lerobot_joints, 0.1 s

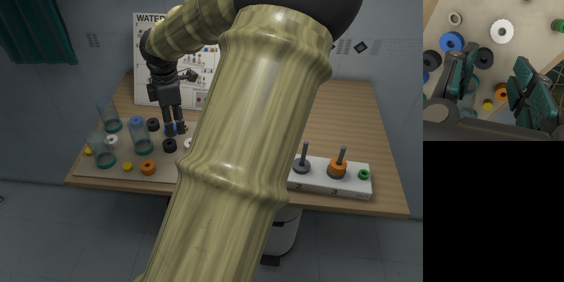R joints 132 9 43 97 -44 -56 110, 726 49 119, -1 0 -100, -82 -58 1, 50. Torso joints 584. Base. Camera 159 -322 722, 63 29 -72, 36 -93 -6
{"j1.pos": 132.0, "j2.pos": 8.7, "j3.pos": 42.5, "j4.pos": 97.4, "j5.pos": -43.9, "j6.pos": -56.2, "j7.pos": 110.1, "grip.pos": 44, "t1.pos": 583.7, "forward.pos": 0.0, "left.pos": 0.0, "turn_left.pos": 0.0}

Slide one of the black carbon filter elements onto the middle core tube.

{"j1.pos": 130.0, "j2.pos": 5.9, "j3.pos": 42.0, "j4.pos": 96.7, "j5.pos": -44.1, "j6.pos": -53.6, "j7.pos": 113.1, "grip.pos": 44, "t1.pos": 582.4, "forward.pos": 0.1, "left.pos": 0.0, "turn_left.pos": 0.0}
